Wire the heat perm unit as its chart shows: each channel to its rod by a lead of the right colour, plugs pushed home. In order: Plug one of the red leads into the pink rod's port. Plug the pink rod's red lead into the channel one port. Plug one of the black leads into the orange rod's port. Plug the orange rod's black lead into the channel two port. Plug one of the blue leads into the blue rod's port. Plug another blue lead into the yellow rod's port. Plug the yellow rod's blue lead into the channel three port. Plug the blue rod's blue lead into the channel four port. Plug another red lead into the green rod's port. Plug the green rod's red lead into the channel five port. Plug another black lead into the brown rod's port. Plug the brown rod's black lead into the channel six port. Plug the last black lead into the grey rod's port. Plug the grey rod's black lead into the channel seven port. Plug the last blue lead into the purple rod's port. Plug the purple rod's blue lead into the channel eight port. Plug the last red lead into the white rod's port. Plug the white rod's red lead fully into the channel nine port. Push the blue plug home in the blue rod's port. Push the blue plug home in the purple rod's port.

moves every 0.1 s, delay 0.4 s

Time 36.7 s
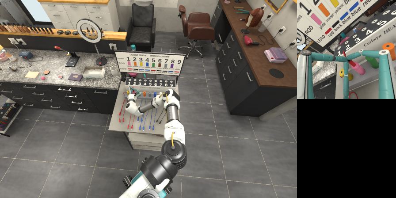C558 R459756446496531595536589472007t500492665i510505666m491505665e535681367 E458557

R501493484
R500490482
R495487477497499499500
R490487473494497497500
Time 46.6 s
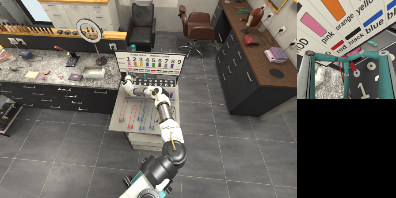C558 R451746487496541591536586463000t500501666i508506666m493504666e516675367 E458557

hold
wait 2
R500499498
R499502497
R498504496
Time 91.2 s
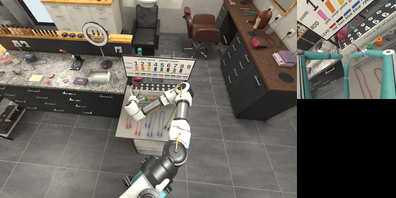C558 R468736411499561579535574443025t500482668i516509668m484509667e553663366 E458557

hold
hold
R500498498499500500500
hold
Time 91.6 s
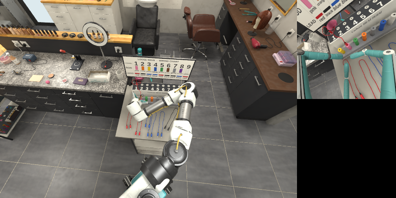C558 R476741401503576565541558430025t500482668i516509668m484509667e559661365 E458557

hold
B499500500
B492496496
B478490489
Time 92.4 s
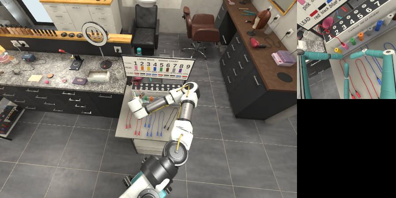C558 R479741401504579561542554427024t500482668i516509668m484509667e563659364 E458557

B467486483
B483493491
hold
hold
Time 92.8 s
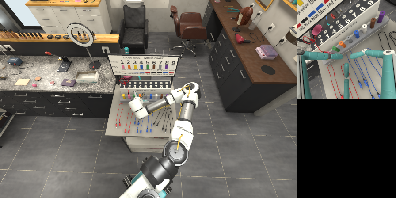C557 R478741402504579561542555427024t500482668i516509668m484509667e559659366 E458557

hold
hold
hold
R503500501
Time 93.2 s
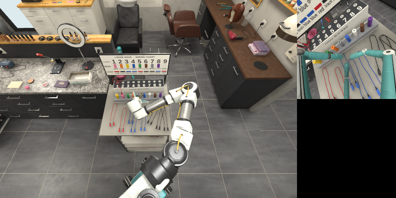C558 R476741400504579561542555428024t500482668i516509668m484509667e559659363 E458557

hold
hold
hold
hold
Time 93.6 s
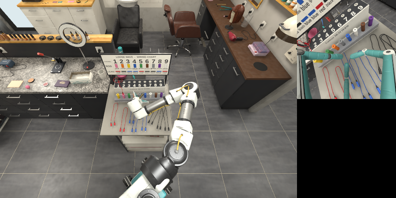C557 R477741401504579562542555428024t500482668i516509668m484509667e562659364 E458557

R509512493498504501500
R519527488495508502500
R528541483493511502500
R531544482492513503500
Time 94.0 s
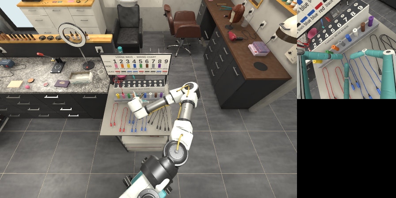C558 R478741401504579561542554427024t500482668i516509668m484509667e562659364 E458557

R532546481492513502500
R532547481492514502500
R532547480492514502500
R532546480492514502500e510508494
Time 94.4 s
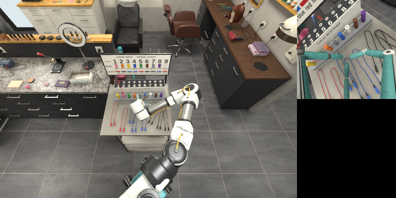C558 R484751397508582556534551421024t500482668i516509668m484509667e564661363 E458557

R530542482493513501500
R526537484494511501500
R517524489496507500500
hold
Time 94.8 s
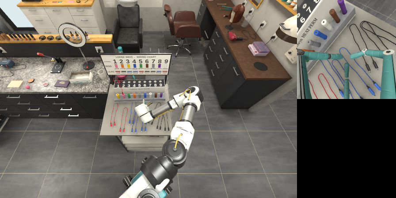C558 R495768391514587547519544412024t500482668i516509668m484509667e568666361 E458557

R502502497499501500500
hold
hold
R500498499
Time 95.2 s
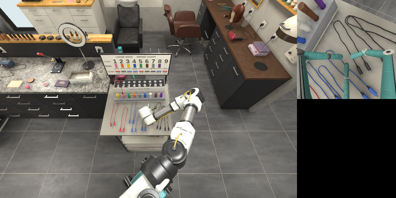C558 R504780386518590539508538408024t500482668i516509668m484509667e569668359 E458557

hold
R500498499
R500498500
hold
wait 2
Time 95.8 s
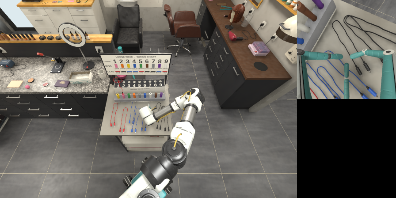C558 R504780385518591538508537408024t500482668i516509668m484509667e570668359 E458557

R498505493493500502500
R496512488487500504500
R494516484481500505500
R493517483480500506500
R493517483480500506500
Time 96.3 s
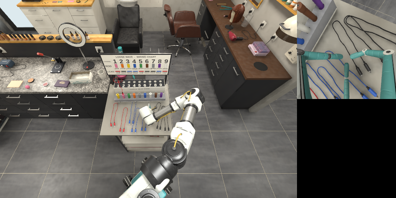C558 R504780386518591538508537408024t500482668i516509668m484509667e570668359 E458557

R493518483481500506500
R495518486484500505500
R496517490488500503500t500503500i497499500m502499500
R498515494493500502500t500505500i496498500m504497500
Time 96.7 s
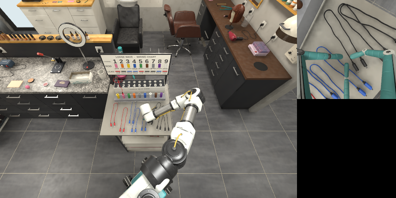C558 R502785381514597521506521402024t500482668i516509668m484509667e570667359 E458557

R499512496496500501500t500505500i496497500
R500507497498500501500t500505500i496497500m504497500
Rt500505500i496497500m504498500
R500500498500500502500t500505500i499500500m504498500
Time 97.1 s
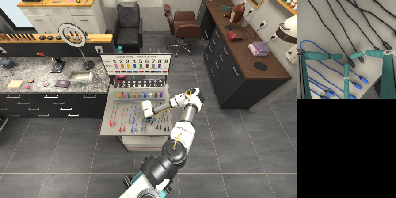C558 R500792375508600502506501400023t500482668i515509668m485509667e569668359 E458557

R500500498500500503500t500505500i500501500m499501500
R500500498500500504500t500505500
R501500498500500504500t500504500
Rt500504501
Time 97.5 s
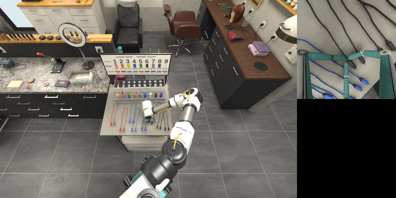C558 R500795374507600498506497400010t500490667i511505668m489506667e568669360 E458557

Rt500504501
Rt500505500
Rt500501499i497498499m503498499
Rt500503497i493495497m507496497
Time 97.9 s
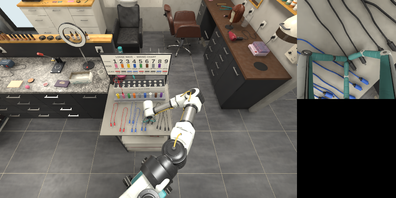C558 R499795374503600498506497400007t500496667i511506668m489506667e570669359 E458557

Rt500505496i491494496m509495496
Ri492495496
Ri492495496
hold
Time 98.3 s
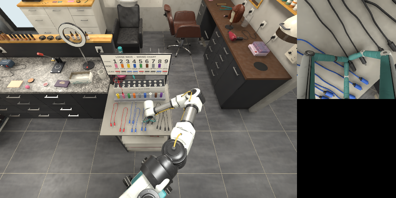C558 R499795374502600498506497400004t500500667i511507667m489506667e570669359 E458557

R499494498t500509494i489493494m509495494
R499483499501499501500t500513491i484490490m514492491
R495471503504498501500t500512492i485491491m513493492
R490463510510496500500t500508495i490494495m508496495e509487497
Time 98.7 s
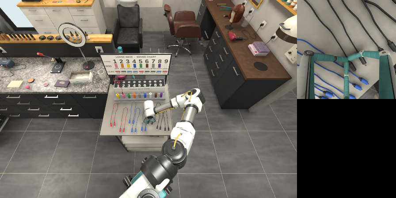C558 R499795374502600498506497400000t500499667i509505666m493504666e570669359 E458557

R484460517515494500500t500506497i493495497m505497497
R479461522519492500500
R478463524520491500500
R477465524521491500500m506497497
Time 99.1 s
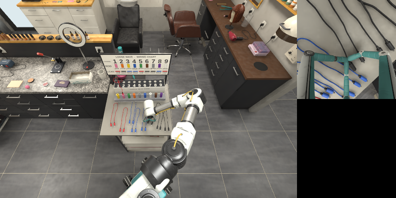C558 R499791374501600499507499400000t500500666i508506666m493504666e573667357 E458557

R477465525521491499500
R477466525521491499500
R477468526521491499500
R479471527522492499500
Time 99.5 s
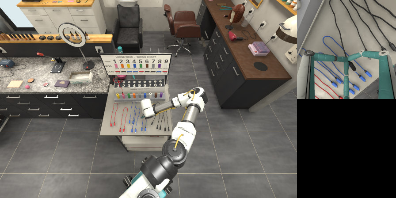C558 R493779382500598518515518403000t500500667i508506667m493504666e573665358 E458557

R479473528522492498500
R480476529522492497500
R480478530522493497500e484503507
R481481531522493496500
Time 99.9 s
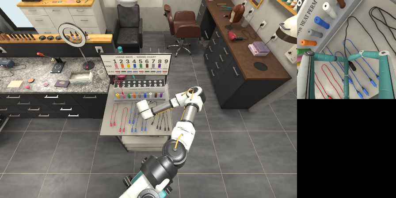C558 R485767393498591541526540412000t500500667i508506667m493504666e570665359 E458557

R482482531522493496500
R482483531522493496500
R483484532522494496500
R483485533522494496500
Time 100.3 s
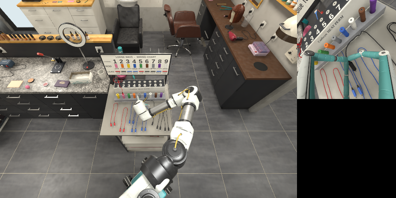C558 R478758405496578562535560428000t500500667i508506667m493504666e565666362 E458557

R484487536522494495500
R486491540521494495500e480507505
R488495541519495495500
R489500539515496496500
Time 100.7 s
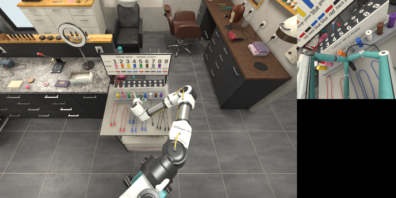C558 R472751418493560580543574448000t500500667i508506667m493504666e558668364 E458557

R488504531511498497500
R486505519506499499500
R485503509
R489501502
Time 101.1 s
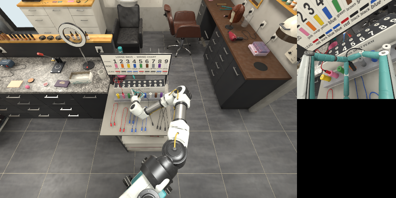C558 R467746432491540591550581470000t500500667i508506667m493504666e550671366 E458557

hold
hold
hold
hold
